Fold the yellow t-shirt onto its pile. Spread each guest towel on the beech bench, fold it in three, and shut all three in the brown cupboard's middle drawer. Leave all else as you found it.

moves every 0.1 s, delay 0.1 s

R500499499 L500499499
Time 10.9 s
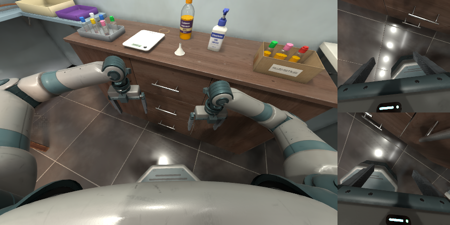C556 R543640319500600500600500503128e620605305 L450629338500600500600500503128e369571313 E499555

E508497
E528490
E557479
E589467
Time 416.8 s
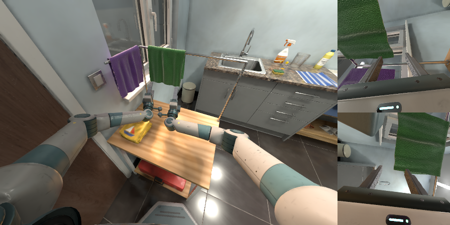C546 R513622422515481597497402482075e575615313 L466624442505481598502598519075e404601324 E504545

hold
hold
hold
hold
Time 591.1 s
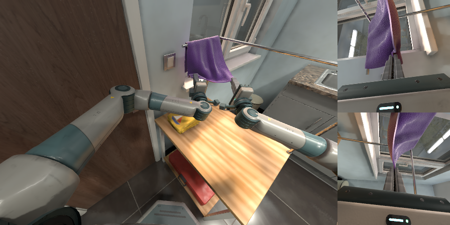C545 R588580393514490598498401490003e646591276 L537580405504489599500599511003e450573341 E504545

R499464499e500469501 L499465499e500469500
R499466499e500469501 L499467499e500469500
R499468498e500470501 L499469499e500470500
R499471498e500472501 L499471499e500472500
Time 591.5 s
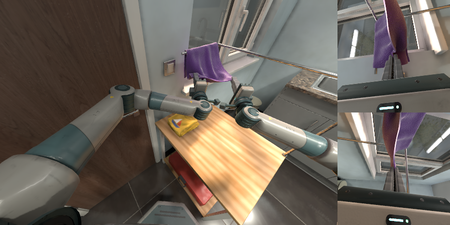C545 R588579393514490598498401490003e646592276 L537579405504489599500599511003e450574342 E504545

R498472499e500474501 L499472499e500474500
R498472499e499474501 L499472499e500475500
R498470499e499473501 L498471498e500473500
R499470499e500472500 L498470498e500472500
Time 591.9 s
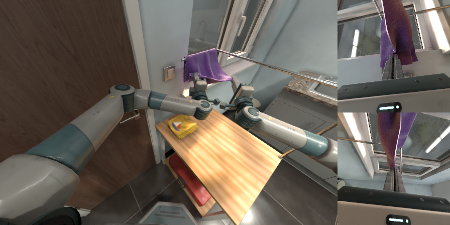C545 R587578393514490598498401490003e646592276 L537578405504489599500599511003e450574342 E504545

R499470499e500471500 L498470498e500472500
R499471499e500471500 L499471499e501472500
R499471499e500471500 L499471499e501472500
R498470498e499471501 L499471499e501472500
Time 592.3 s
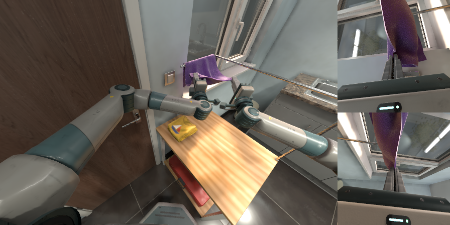C545 R588578393514490598498401490003e646592276 L537579404504489599500599511003e450574341 E504545

R498470498e499471501 L499470499e501472500
R498470498e499472500 L499470499e501472500
R499474499e499473500 L498474499e501474499
R499480499e499478499 L498480498e501479499
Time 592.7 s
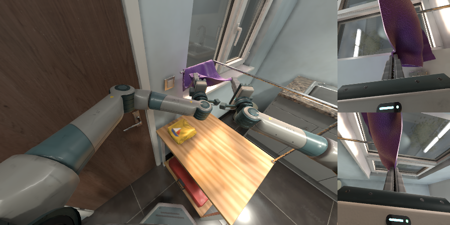C545 R587579393514490598498401490003e646592276 L537579405504489599500599511003e450574341 E504545

R499487499 L498488498
hold
hold
hold
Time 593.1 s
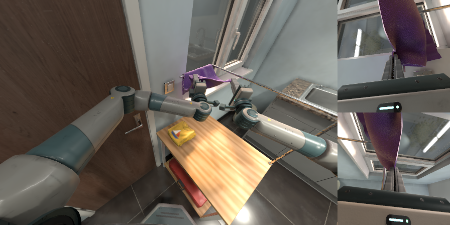C545 R588580393514490598498401490003e646593276 L537581404504489599500599511003e450575341 E504545

L499497499
hold
hold
hold
hold
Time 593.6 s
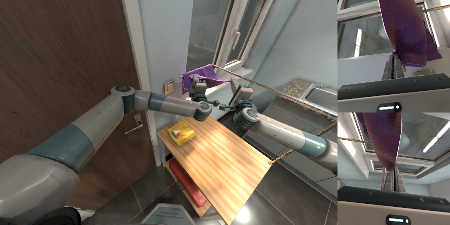C545 R588580393514490598498401490003e646593276 L537580404504489599500599511003e450575341 E504545

B500501497
B500502489
B501505476
B501508462
B502511449
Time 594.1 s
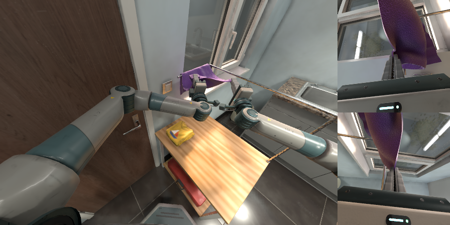C545 R588580393514490598498401490003e646593276 L537580404504489599500599511003e450575341 E504545

B502512439
B502514432
B502515427
B503516424
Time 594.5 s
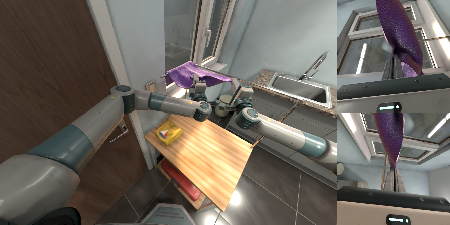C545 R588580393514490598498401490003e646593271 L537580404504489599500599511003e453575342 E504545

B503515425
B503514428
R498499499 B502513434
B502512442
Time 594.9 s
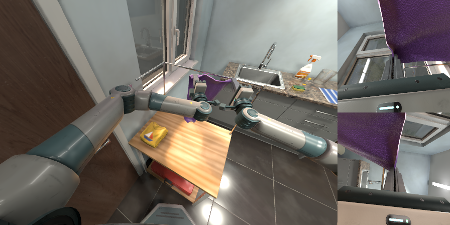C545 R588580393514490598498401490003e646593272 L537580404504489599500599511003e452575342 E504545

B501510453
B501507466
B501504479
hold
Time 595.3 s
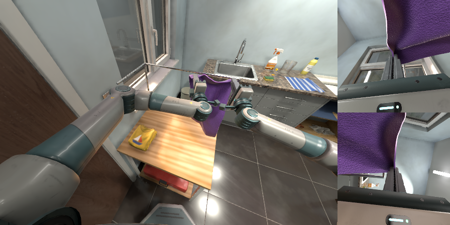C545 R587580393514490598498401490003e646593275 L537580404503489599500599511003e451575342 E504545

hold
hold
hold
hold
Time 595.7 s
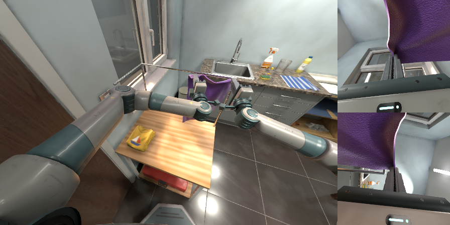C545 R587580393514490598498401490003e646593276 L537581404504489599499599511003e450575341 E504545

hold
hold
hold
hold
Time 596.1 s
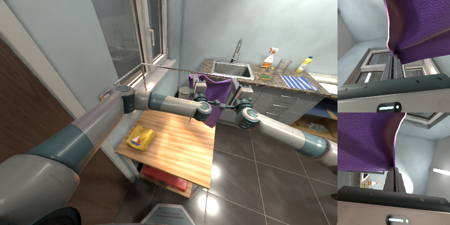C545 R587580393514490598498401490003e646593276 L537580404504489599499599511003e450575341 E504545

hold
hold
hold
hold
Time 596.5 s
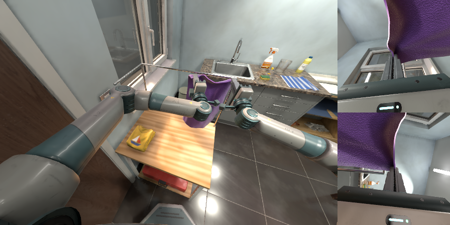C545 R587580393514490598498401490003e646593276 L537580404504489599499599511003e450575341 E504545

hold
hold
hold
hold
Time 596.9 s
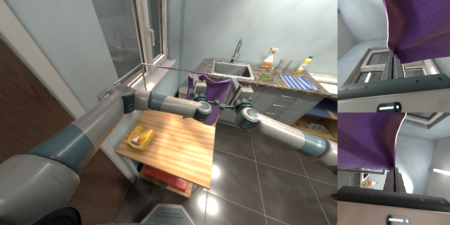C545 R587580393514490598498401490003e646593276 L537580404504489599499599511003e450575341 E504545

hold
hold
hold
hold
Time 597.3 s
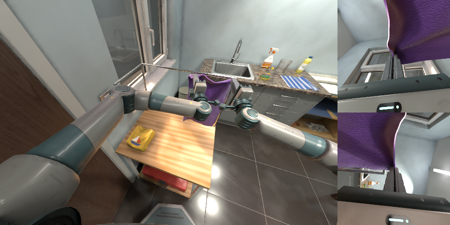C545 R587580393514490598498401490003e646593276 L537580404504489599499599511003e450575341 E504545

hold
hold
hold
hold
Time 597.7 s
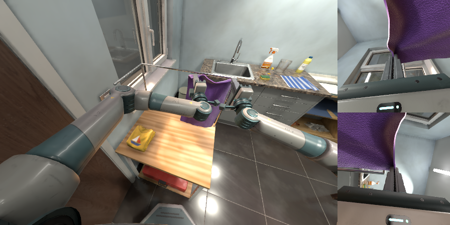C545 R587580393514490598498401490003e646593276 L537580404504489599499599511003e450575341 E504545

hold
hold
hold
hold
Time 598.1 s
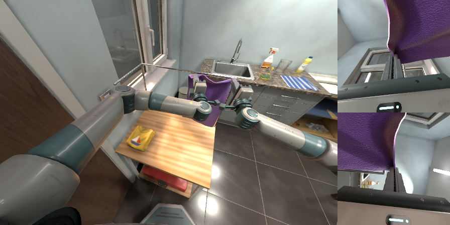C545 R587580393514490598498401490003e646593276 L537580404504489599499599511003e450575341 E504545

hold
hold
hold
hold
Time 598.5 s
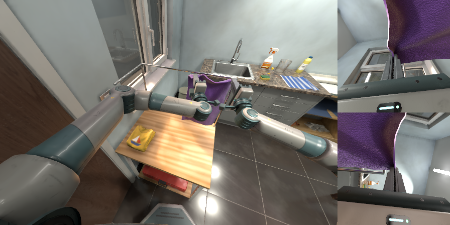C545 R587580393514490598498401490003e646593276 L537580404504489599499599511003e450575341 E504545

hold
hold
hold
hold
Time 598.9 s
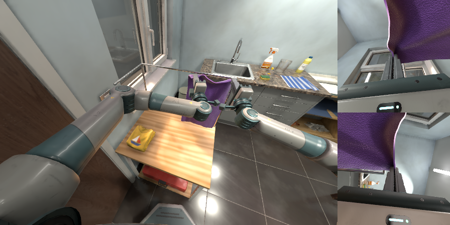C545 R587580393514490598498401490003e646593276 L537580404504489599499599511003e450575341 E504545

hold
hold
hold
hold
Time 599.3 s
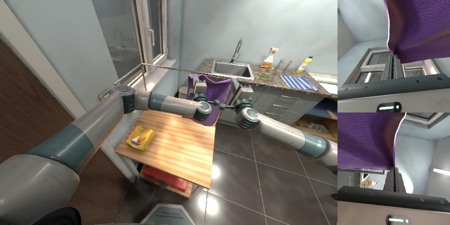C545 R587580393514490598498401490003e646593276 L537580404504489599499599511003e450575341 E504545

hold
hold
hold
hold
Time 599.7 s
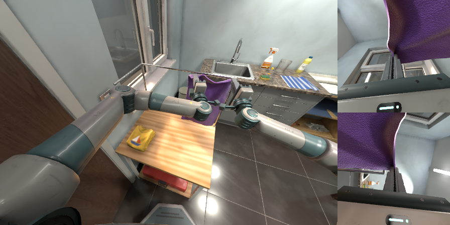C545 R587580393514490598498401490003e646593276 L537580404504489599499599511003e450575341 E504545

hold
hold
hold
hold
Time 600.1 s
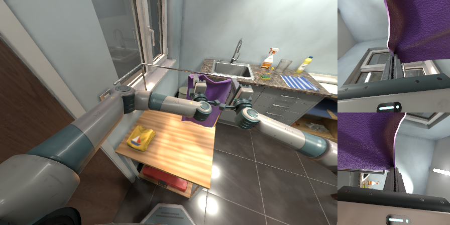C545 R587580393514490598498401490003e646593276 L537580404504489599499599511003e450575341 E504545

hold
hold
hold
hold
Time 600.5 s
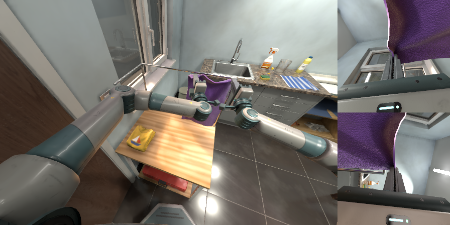C545 R587580393514490598498401490003e646593276 L537580404504489599499599511003e450575341 E504545

hold
hold
hold
hold
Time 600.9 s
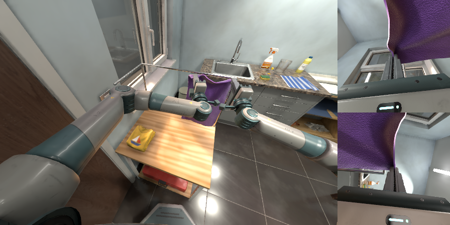C545 R587580393514490598498401490003e646593276 L537580404504489599499599511003e450575341 E504545

hold
hold
hold
hold
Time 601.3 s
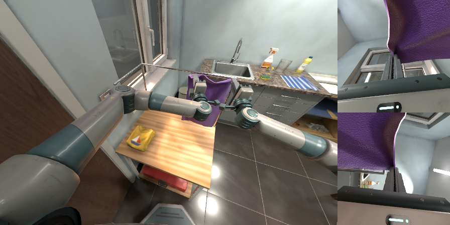C545 R587580393514490598498401490003e646593276 L537580404504489599499599511003e450575341 E504545

R499500500498500500500 L499500500498501500500
R499500500496501501500 L499500502496501500500
R500501502493502502500 L498501504493502501500
R500502503491502502500 L498503506490503502500
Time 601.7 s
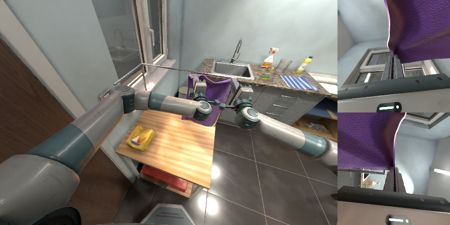C545 R588581393515492599499400492003e645592277 L537581405504492600499600508003e449574341 E504545

R500503504488502503500 L498504507488504502500
R500504504486503503500 L499504508486505502500
R501504504485503503500 L499504509485505502500
R501504503485503503500 L499504509485505502500
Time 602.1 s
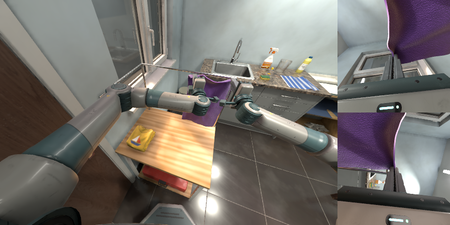C545 R588582395517505598502400505003e645589280 L537582408508505600497600496003e446572342 E504545

R501504503485503504500 L499504509485505503500
R501504503485503504500 L499504509485505503500
R501505504485503504500 L499504508485505503500
R500505504485503504500 L499505508484505503500e493486502
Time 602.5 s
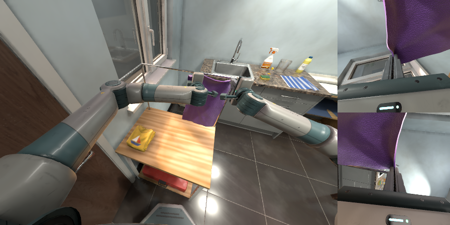C545 R589584396520521596507402520003e644585285 L537584411513521597493598480003e443568343 E504545

R500505503485503504500 L499504508485505502500e494485502
R501504503485503504500 L498504508485505502500
R501503503485503503500 L498505507485505503500
R500504503485503503500 L498504507484505503500
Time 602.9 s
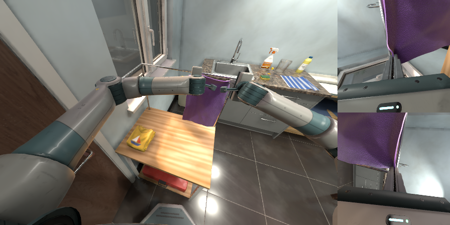C545 R590586398522535591511406534003e642582288 L537586414517535592490594466003e441565343 E504545

R500504502485504504500 L499504507484505503500
R500504502485504504500 L499504507484505502500
R500504502484503504500 L499504507485505503500
R501503502485503504500 L498503506485505503500
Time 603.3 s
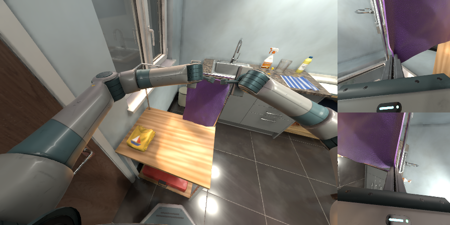C545 R590588399523550583516414548003e639578294 L537588416520551584484586452003e440560343 E504545

R500503502485503504500 L498503506485505503500
R500503501485503504500 L498503506485505502500
R500503501486503503500 L498503505486504502500
R499502501488503503500 L498502505488503502500
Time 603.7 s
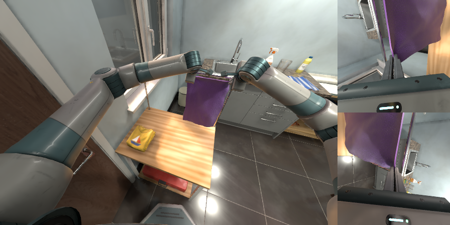C545 R591589400523564573521423561003e636574299 L537589419522564573479577439003e441557344 E504545

R500501500491502502500 L498501503490503502500
R499500500493502502500 L498501502493502501500
hold
hold
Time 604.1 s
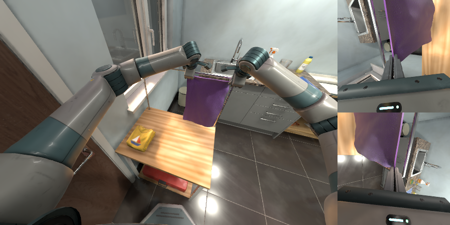C546 R591590401523573564525432569003e632572303 L537590420523573564475568431003e444554343 E504545

R499499498
hold
hold
hold
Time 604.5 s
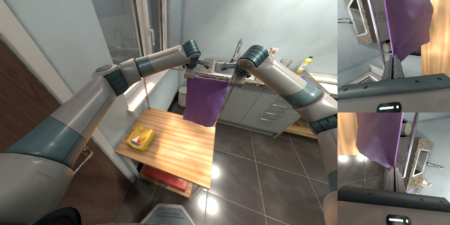C546 R591590401523574563526433570003e632572303 L537590421524574563475567431003e444555343 E504545

hold
R500498498
hold
hold
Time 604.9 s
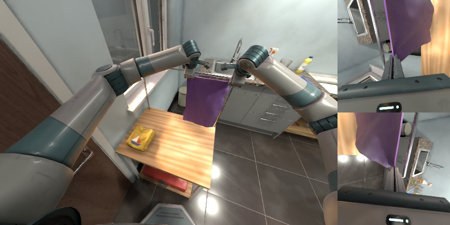C546 R591590401523574563526433570003e632572303 L537590421524574563475567431003e444555343 E504545

L499498498500500501500
hold
hold
hold
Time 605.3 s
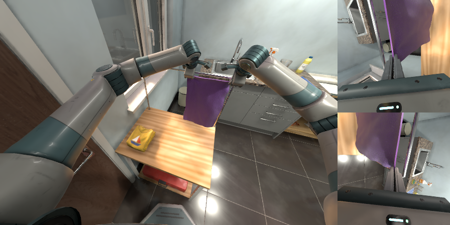C546 R591590400523574563526433570003e632572303 L537590421523574563474567431003e444554343 E504545

hold
hold
hold
hold
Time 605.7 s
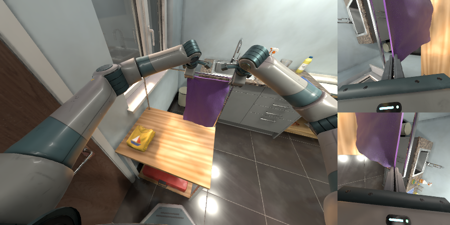C546 R591590400523574563526433570003e632572303 L537590421523574563474567431003e444554343 E504545

hold
hold
hold
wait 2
R500503502 L499503503499500500500
